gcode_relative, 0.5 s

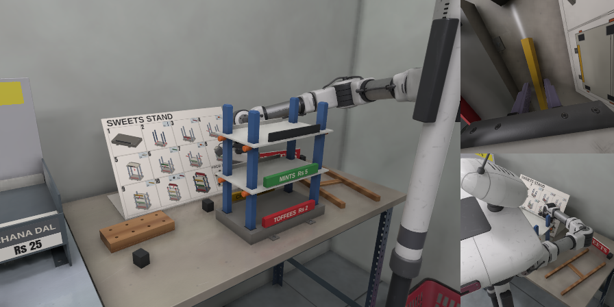R 554 395 30, -20 -7 -98, 93 30 -21, 27. Base. Camera -376 635 457, 93 -18 -31, -19 -98 1

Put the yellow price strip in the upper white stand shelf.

G91 G1 X0.1 Y0.0 Z-8.2
